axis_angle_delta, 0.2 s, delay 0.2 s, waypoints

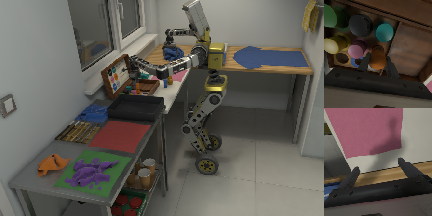R 386 -320 142, 0 0 -100, 100 0 0, 110. L 510 302 94, 0 0 -100, 0 -100 0, 41. Base. Camera -242 2148 959, 25 -84 -48, -96 -26 -5

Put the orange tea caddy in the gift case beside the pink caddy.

right position: 0.0 0.0 -0.1
left position: 0.0 0.0 -1.0; rotation: 0.68 0.38 0.63 0.2; gripper: 3.2
base: -0.1 0.0 0.0
